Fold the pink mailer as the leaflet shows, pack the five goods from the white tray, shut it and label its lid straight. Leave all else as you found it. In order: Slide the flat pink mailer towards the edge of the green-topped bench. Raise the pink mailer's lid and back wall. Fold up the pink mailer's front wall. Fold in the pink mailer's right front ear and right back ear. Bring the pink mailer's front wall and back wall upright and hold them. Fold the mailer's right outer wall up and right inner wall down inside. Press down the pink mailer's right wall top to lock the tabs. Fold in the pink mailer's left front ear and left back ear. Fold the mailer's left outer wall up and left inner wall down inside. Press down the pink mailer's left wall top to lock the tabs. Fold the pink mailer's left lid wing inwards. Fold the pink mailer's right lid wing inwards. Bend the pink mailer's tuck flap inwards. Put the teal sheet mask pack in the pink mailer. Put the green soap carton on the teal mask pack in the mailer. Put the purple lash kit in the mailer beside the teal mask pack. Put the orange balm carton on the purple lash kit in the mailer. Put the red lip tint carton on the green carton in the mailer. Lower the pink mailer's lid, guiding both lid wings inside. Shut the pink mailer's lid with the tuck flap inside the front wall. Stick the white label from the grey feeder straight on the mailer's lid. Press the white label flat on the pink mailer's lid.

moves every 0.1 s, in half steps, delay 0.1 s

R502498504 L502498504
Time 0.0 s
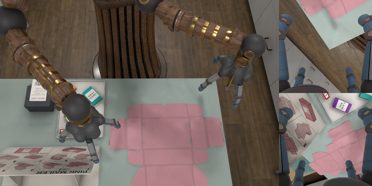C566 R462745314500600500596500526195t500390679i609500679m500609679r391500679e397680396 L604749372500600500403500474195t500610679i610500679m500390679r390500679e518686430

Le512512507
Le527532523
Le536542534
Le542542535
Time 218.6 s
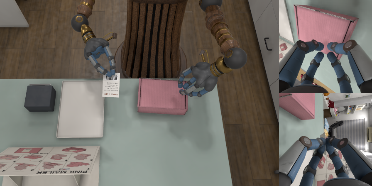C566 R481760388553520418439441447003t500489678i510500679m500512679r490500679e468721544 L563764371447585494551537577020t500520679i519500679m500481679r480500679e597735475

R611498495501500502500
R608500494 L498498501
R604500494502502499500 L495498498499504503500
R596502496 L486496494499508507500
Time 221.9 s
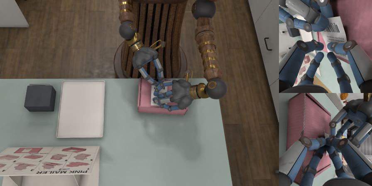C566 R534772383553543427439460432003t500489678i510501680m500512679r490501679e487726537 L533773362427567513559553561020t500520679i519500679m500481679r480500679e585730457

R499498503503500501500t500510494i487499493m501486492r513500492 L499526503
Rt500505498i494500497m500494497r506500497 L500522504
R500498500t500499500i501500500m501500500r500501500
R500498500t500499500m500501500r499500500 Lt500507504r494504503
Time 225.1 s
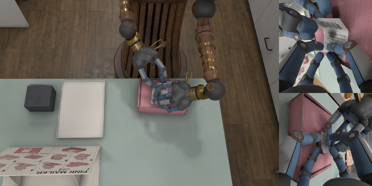C566 R534771382553547429439463430037t500471679i528500679m500529679r468499680e489726535 L533776362426567513559554560018t500518678i519500679m500481679r483501678e585730457

Rr497501500 Lr471504509
Rr498501500
Lr470503510
R498502501r498501501
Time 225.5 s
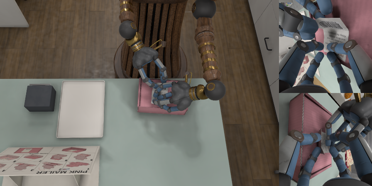C566 R534771382553547429439463430037t500471679i528500679m500529679r469500679e489726535 L533776362426566512559554560019t500519678i519500679m500481679r483501677e585730457

R495502509498496496500r498501500 Lr469503510
R494500521497490493500r499500500
R493500528496486491500 Lr469503510
R492500530496486491500
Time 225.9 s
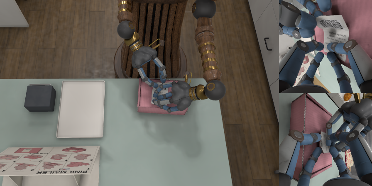C566 R534771384556545430440464428037t500471679i528500679m500529679r470502679e487726536 L533776362426566512559554560019t500519678i519500679m500481679r482500678e585730457

R484500530497484490500r499498501 Lt500518507r468503510
R470498530498484487500r498497501
R460498528498482487500
R458496527498482487500 Lt500517507r468503510
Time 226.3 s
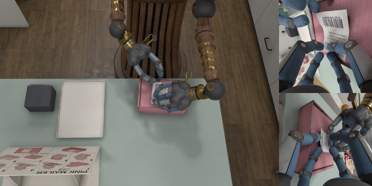C566 R529770392568538437447467422037t500471679i528500679m500529679r472500679e480725538 L533776362426566512559554560019t500519678i519500679m500481679r482500678e585730457

R469496519500488491500r497498501 Lr467504510
R487498506500494496500r499500500
R498500501r501501500
hold
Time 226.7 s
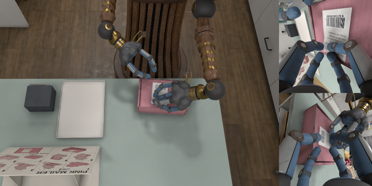C566 R524770395574534443451469418037t500471679i528500679m500529679r469499679e478726537 L533776362426567512559554560019t500519678i519500679m500481679r481500678e585730457

Lt500516507r466504510
L500512504
L500498504
L500488504t500514506
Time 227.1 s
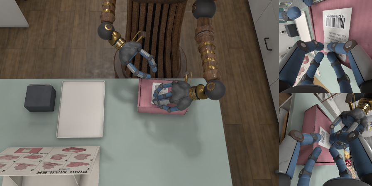C566 R524770395575534443451469418037t500471679i528500679m500529679r470500679e478726537 L533776362426567512559554560021t500521679i519500679m500481679r479499679e585730457

Rt500499500i501500501m500501500 L502484504t500509504e490498498
R489494501497496508500 L503486510t500503501r481505504
R472490498494488519500i501500500 L502494517t500493497r489505502
R463488498492482524500 L503500521t500488495r497504501
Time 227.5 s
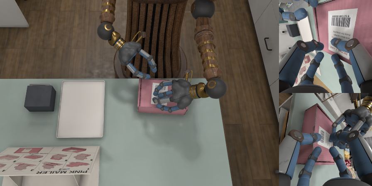C566 R523769394574536443453467418039t500471679i529500679m500529679r471500679e478726537 L533772363427567513559553561033t500533685i519500679m500481679r460500686e584730458

R461488497493482526500 L502502523502502499500t500489495r504505499
R461488497493482526500 L501502524t500493497r509506498
R462488496493482526500 L502502523r512505496
R462486496492484524500 L502502523r514503495
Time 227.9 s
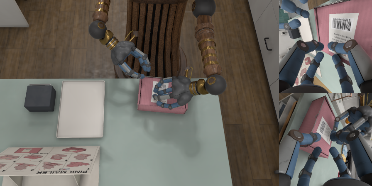C566 R513767394573548452474454415039t500470679i529500679m500529679r471500679e474728531 L533772368427567513560553560021t500521679i519500679m500481679r462502685e587732463

R463488498493484523500 L502500521r514500495
R462488496494482525500 L502500521501502502500r513499496
R462488496493482526500 L502500521r511498496
R475492499495488518500 L503506514r508498497
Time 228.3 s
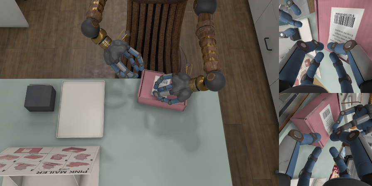C566 R505765393569558458494446416039t500470679i529500679m500529679r471500679e471730525 L534772372427567514560553560020t500520679i519500679m500481679r477503680e589733466

R491496500 L502514508r506498497
L502518504
L502516504
L501516502r502501499
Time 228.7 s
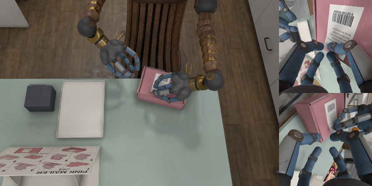C566 R502764392568562459500445417039t500470679i529500679m500529679r471500679e471731524 L534775373427567515560553560019t500519679i519500679m500481679r482500678e590733467

L501516502
L501506502t500504502r502502499
L501492502t500506503
L501480502t500507503r500503499
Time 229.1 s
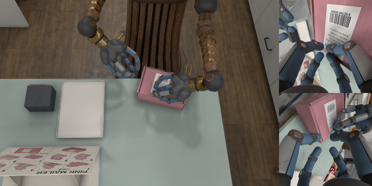C566 R502764393568562459500445417039t500470679i529500679m500529679r471500679e471731523 L534776373427567514560553560015t500515677i519500679m500481679r483498678e590733467

L502474504t500506503r500502499
L502480528
L504492558t500499500r498501501
R502498504 L504506554
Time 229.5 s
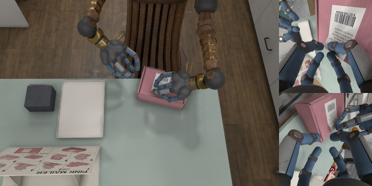C566 R502764392568561460500445417039t500470679i529500679m500529679r471500679e471731524 L534772375427567514560553560022t500522680i519500679m500481679r482500677e591734469

L503514525t500497499r499502501
L501518506
L500518500
L501516502r500501500
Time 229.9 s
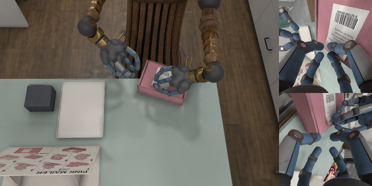C566 R502764393568562459500445417039t500470679i529500679m500529679r471500679e471731523 L534775382427567514560553560019t500519679i519500679m500481679r480501679e595735475

L502516504
L500508504t500504501
L499494503
L499482503t500507503r497503502
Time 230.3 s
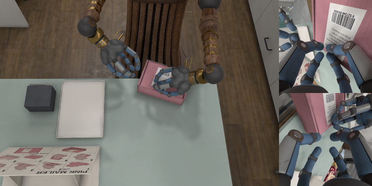C566 R502764393568561459500445417039t500470679i529500679m500529679r471500679e471731523 L534776381427567514560553560015t500515677i519500679m500481679r482498678e595735475

Rt500499500i501500500m500501500r499500500 L501472502t500507502i502500500m500499500r497502501
R496496500499498503500t500495500i505500500m500505500r495500500 L516458501500498500500t500508500i507500500m500493500r490501501
R490494498 L537444502499492498500t500511499i512500500m500487500r485499500
R481492494502496504500 L568452498499486498500t500511499i514500500m500486500r485499500
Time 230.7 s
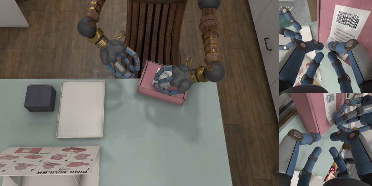C566 R502764392567562460501445417042t500469679i530500679m500531679r470500679e471731523 L535771381427567514560553561025t500524679i521500679m500479679r479502679e595735475

R474490488503494505500i502500500 L594472497500482500500t500507500r491499500
R471488485503492505500 L607484495502478499500
R468486484503494505500 L608488494501476497500
R466488485503494505500 L607488495499478498500r500499500
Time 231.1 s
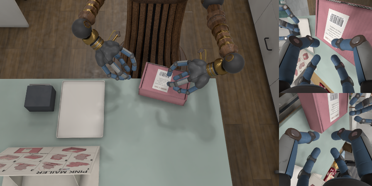C566 R496762390567564463506446416049t500466679i534500679m500534679r466500679e471733516 L554763380427568504551552568049t500534679i534500678m500466679r465501679e601736480

R464488486503494505500 L607488497501478497500
R466488485503492505500 L607486495501476497500
R467488487503492507500 L607488495501476497500
R468488484503494507500 L607488495501478497500
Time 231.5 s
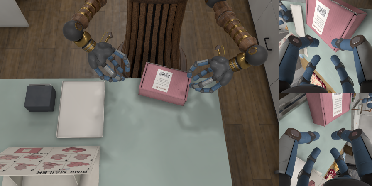C566 R488760386566567468512447416049t500466679i534500679m500534679r466500679e472735506 L577760378429569491539551577050t500535679i535500679m500465679r465500679e605736483

R468488484503494505500 L605488496499478498500
R478492491 L574492497499484498500
R490496498501498502500 L530496501
hold
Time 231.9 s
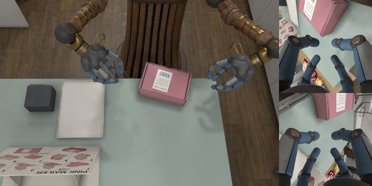C566 R482758383565570472518450415049t500466679i534500679m500534679r466500679e473736497 L599758377432570480528550582050t500535679i535500679m500465679r465500679e606736483

L496498502
hold
R501498502
hold
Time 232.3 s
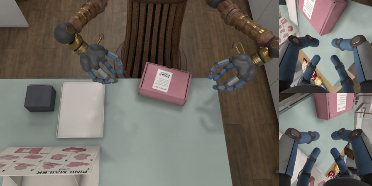C566 R482758383565571472518450415049t500466679i534500679m500534679r466500679e474736496 L599758377432570480528550582050t500535679i535500679m500465679r465500679e606736483

R502498504
R502498504
L499498503
hold
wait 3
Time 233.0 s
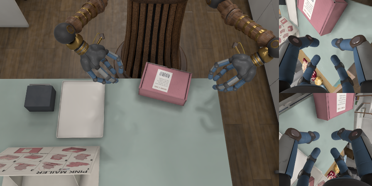C566 R482758383565571472518450415049t500466679i534500679m500534679r466500679e474736496 L599758377432570480528550582050t500535679i535500679m500465679r465500679e606736483

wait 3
L489504523501492497500t500504500i503500500m500496500r497500500e533500551
L478508546501486497500i504500500r496500500e560496600
L471510563500482496500e577490627
L472510567501480497500
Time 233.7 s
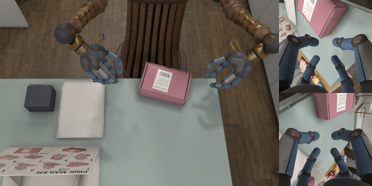C566 R482758383565571472518450415049t500466679i534500679m500534679r466500679e474736496 L596760382435572476523549584056t500538679i538500679m500462679r462500679e611736492

L469514568502478499500
L464516573501478497500
L459518580501476497500
L454520589503474496500
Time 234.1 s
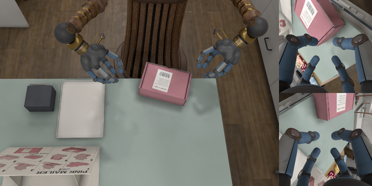C566 R482758383565571472518450415049t500466679i534500679m500534679r466500679e474736496 L587763398443575466509547588058t500539679i539500679m500461679r461500679e626728525

L447524588504470498500
L440530578505464502500
L431536560507458505500
L425544543509454509500
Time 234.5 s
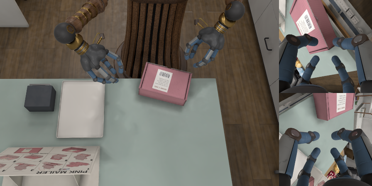C566 R482758384565571472518450415049t500466679i534500679m500534679r466500679e474736496 L577769413453577457489544589058t500539679i539500679m500461679r461500679e627720544

L420550532510452511500
L419550530510450511500
L425550523510454511500
L433550517507460510500e409488519
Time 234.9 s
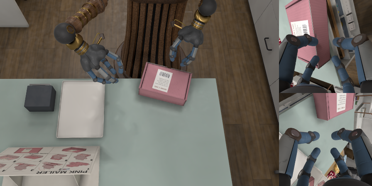C566 R482758383565571472518450415049t500466679i534500679m500534679r466500679e474736496 L560780420465577447453535581058t500539679i539500679m500461679r461500679e610714557

L450546498505474506500e453504494
Rt500501500m500499500r502500500 L474538479502488504500e491520471
R510500497500498500500t500506500i494500500m500493500r507500500 L491526469500496500500e509526463
R524500495500496500500t500512500i489500500m500487500r513500500 L494512470500496500500e507524468
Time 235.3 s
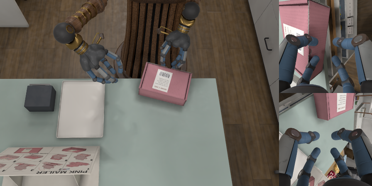C566 R482758384565571472518450415048t500466679i534500679m500534679r466500679e474736496 L551789417471577443439531573058t500539679i539500678m500461679r461500679e598715556

R539502492500492500500t500512500i488500500m500487499r513500499 L492502475
R547504491500488500500t500506500i493500500m500493499r507500499 L493498481500498500500
R552506488499488498500t500505500i494500500m500495499r505500499 L495498485500496500500
R556506488499488498500t500503498i496500498m500496498r505500498 L496500487500496500500e501508484
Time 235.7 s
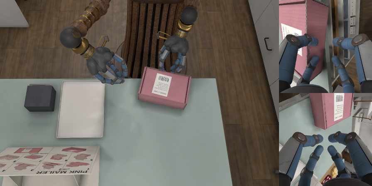C566 R490759381567570477524450417024t500478679i523500679m500522679r478500679e474736493 L549790412473577443437531571058t500539679i539500678m500462679r461500679e598719551

R556504488499488498500t500508496i490500495m500489495r512500495 L496500487500496500500e506510481
R556504488499486498500t500502499i496500499m500497499r503500499 L495498485
R556504486499488498500t500499502i501500502m500502502r497500502 L495498485500496500500
R554506487499488498500r494500503 L493498486e500510482
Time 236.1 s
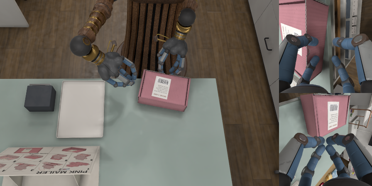C566 R503760378570569483531449420012t500483677i517500677m500515676r486500676e475736489 L548790408475577442435531570058t500539679i539500678m500462679r461500679e597721547

R555504489499488498500t500498501 L493498486500496500500e506512481
R555504489499488498500i501500500 L495500485e498510483
R556504488500486500500 L496500487500496500500e492508484
R556504486500486500500 L495498485e492506484
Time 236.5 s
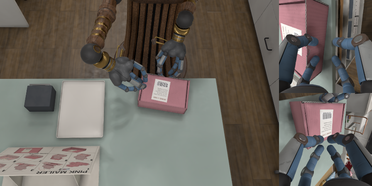C566 R515762376572568490538448423019t500480679i520500679m500519679r481500679e478736484 L546790404476578442433531568058t500539679i539500678m500462679r461500679e597723544

R554506487499488498500 L493498486500496500500i500499501
R555506489499488498500 L493500486
R555504489499488498500 L495500485500496500500
R556504486499488498500 L495498485e506512479
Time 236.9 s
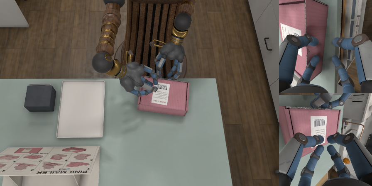C566 R527763373574568498545448427019t500480679i520500679m500520679r481500679e481736477 L545790401478578441432531566058t500539679i538500679m500462679r461500679e595724541

R540504492500492500500 L496498491500498500500e512510483
R519500498500496500500
hold
Li501500500
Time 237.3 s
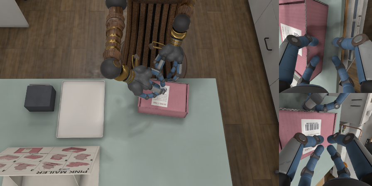C566 R534764371574567502549448430019t500480679i520500679m500520679r481500679e483735472 L544790399479578441431531565058t500539679i538500679m500462679r461500679e596726538

hold
hold
R519538498500502500500
R535572494
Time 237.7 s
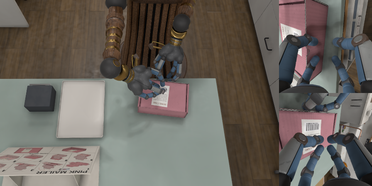C566 R535767371574567501548448430020t500480679i520500679m500520679r481500679e483735473 L544790399479578441431531565058t500539679i539500679m500462679r461500679e596726538

R528560498
R512530501
R502516504498502501500
R499512503
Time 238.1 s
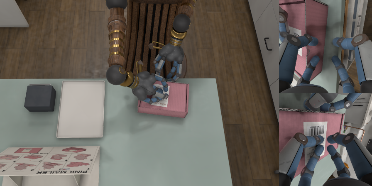C566 R539776370574567501548448430019t500480679i520500679m500520679r481500679e483735473 L544790399479578441431531565058t500539679i539500679m500462679r461500679e596726538

R499508503
Rr497498501
R501500502t500497502
R501492502t500496503r496496502
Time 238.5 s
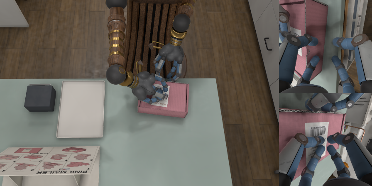C566 R539777370574567500548447430017t500483677i520500679m500520679r483502678e483735474 L544790399479578441431531565058t500539679i539500679m500462679r461500679e596726538

R501486502
R501482502t500497501 L501498502
R501472502t500500499r500501500
R501464502t500501499
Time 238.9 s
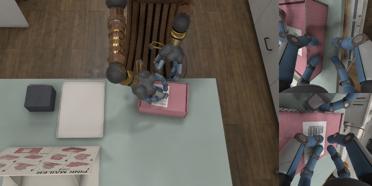C566 R539774370574567500548448429021t500479680i520500679m500520679r479499679e483735474 L544790399479578441431531565058t500539679i539500679m500462679r461500679e596726538

R501476502
hold
hold
R505516533500498500500
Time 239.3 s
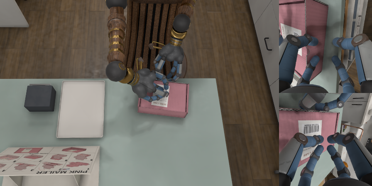C566 R539770370574567500548448429020t500480679i520500679m500520679r479500679e483735473 L544790399479578441431531565058t500539679i539500679m500462679r461500679e596726538

R507530561500496500500
R506528548
R502518519
R501516502
